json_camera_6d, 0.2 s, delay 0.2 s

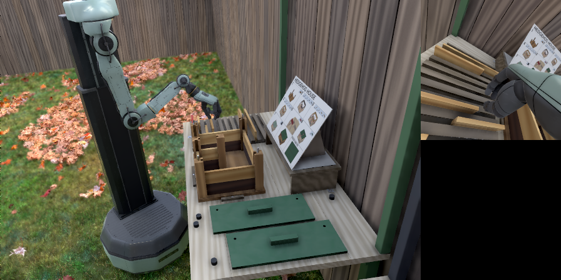R 12 -136 1816, 16 87 47, 97 -5 -23, 14, tips 19 40 148, 31 73 150, 8 73 150, -13 48 80. Base. Camera 897, -9 -87 -49
{"arm": {"position": [0.012, -0.136, 1.816], "rotation": [0.178, -0.493, 0.851, 0.971, -0.054, -0.234], "gripper": 0.014, "thumb": [0.019, 0.040, 0.148], "index": [0.031, 0.073, 0.150], "middle": [0.008, 0.073, 0.150], "ring": [-0.013, 0.048, 0.080]}, "base": [0.000, 0.000, 0.000]}

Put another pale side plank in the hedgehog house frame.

{"arm": {"position": [0.003, -0.148, 1.914], "rotation": [-0.052, -0.489, 0.871, 0.986, -0.166, -0.034], "gripper": 0.014, "thumb": [0.019, 0.039, 0.149], "index": [0.031, 0.073, 0.150], "middle": [0.008, 0.073, 0.150], "ring": [-0.013, 0.048, 0.080]}, "base": [0.000, 0.000, 0.000]}
